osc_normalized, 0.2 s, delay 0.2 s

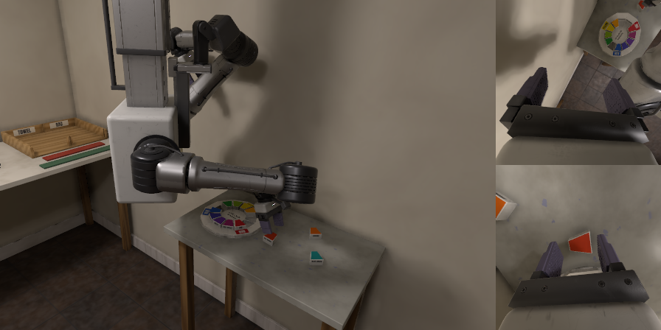R 418 -43 848, 25 -27 -93, -74 -67 -1, 59. L 130 374 1297, 50 -4 -87, -39 -90 -18, 94. Base. Camera 181 -1030 1534, 12 91 -41, 99 -11 5

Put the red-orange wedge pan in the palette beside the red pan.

[0.001, -0.001, -0.025, 0.000, 0.000, 0.000, -0.25, 0.000, 0.000, 0.000, 0.000, 0.000, 0.000, -1.00, 0.000, 0.000, 0.000]
